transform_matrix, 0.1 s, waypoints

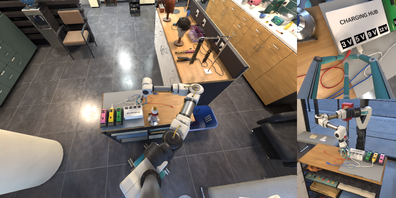R 478 -333 52, 6 26 -96, 100 6 8, 23, tips 0 -18 199, 15 9 199, -16 9 199. Base. Head -42 60. Camera 49 -56 1027, 37 -33 -87, -67 -74 0
matrix: -0.076 0.995 0.058 0.478 0.964 0.059 0.260 -0.333 0.255 0.076 -0.964 0.052; gripper: 0.023; thumb: 0.000 -0.018 0.199; index: 0.015 0.009 0.199; middle: -0.016 0.009 0.199
base: 0.000 0.000 0.000
head: -0.734 1.048

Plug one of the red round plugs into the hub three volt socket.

matrix: 0.121 0.993 -0.017 0.483 0.992 -0.120 0.049 -0.340 0.046 -0.022 -0.999 0.042; thumb: 0.000 -0.017 0.199; index: 0.016 0.009 0.199; middle: -0.016 0.010 0.200
head: -0.733 1.048
